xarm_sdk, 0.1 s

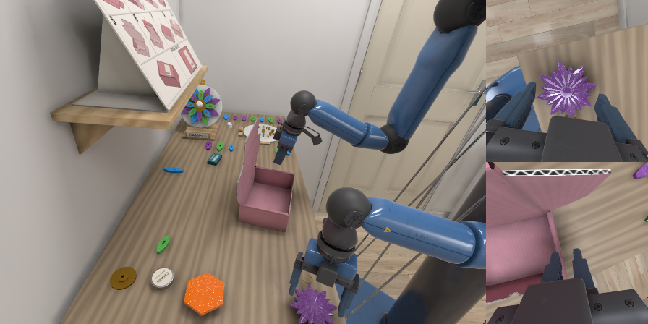R 462 -180 116, 19 -14 -97, -7 -99 12, 21. L 336 272 54, 4 19 -98, 97 -22 0, 93. Base. Camera 466 616 576, 13 -84 -53, -98 -20 7
right.set_servo_cartesian([462.1, -180.2, 116.2, 172.7, -11.5, -2.7])
right.set_gripper_position(185)
left.set_servo_cartesian([336.3, 271.6, 54.4, -179.8, -11.0, 77.0])
left.set_gripper_position(844)
base.move(0.0, 0.0, 0.0)

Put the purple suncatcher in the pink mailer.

right.set_servo_cartesian([462.3, -180.4, 116.0, 172.7, -11.5, -2.7])
left.set_servo_cartesian([336.3, 271.4, 38.2, -180.0, -11.0, 77.0])
base.move(0.1, 0.0, 0.0)
